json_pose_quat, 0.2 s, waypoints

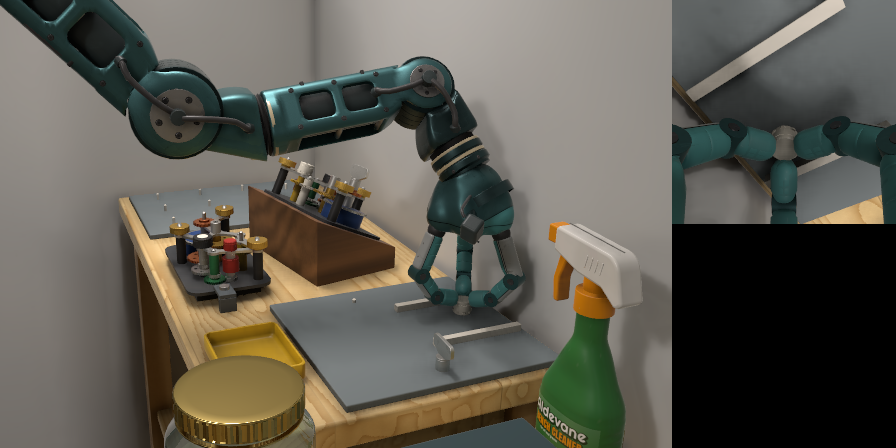R 612 78 19, 0 0 -100, -78 63 0, 14, tips 0 -15 136, 14 8 137, -12 7 136. Base. Camera 458 -701 379, 1 95 -32, 100 -1 1
{"arm": {"position": [0.612, 0.078, 0.019], "rotation": [0.000, -0.432, 0.902, -0.001], "gripper": 0.014, "thumb": [0.000, -0.015, 0.136], "index": [0.014, 0.008, 0.137], "middle": [-0.012, 0.007, 0.136]}, "base": [0.000, 0.000, 0.000]}

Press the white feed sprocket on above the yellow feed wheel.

{"arm": {"position": [0.606, 0.077, 0.042], "rotation": [0.000, -0.434, 0.901, -0.001], "gripper": 0.000, "thumb": [0.000, -0.009, 0.133], "index": [0.006, 0.003, 0.131], "middle": [-0.005, 0.003, 0.131]}}
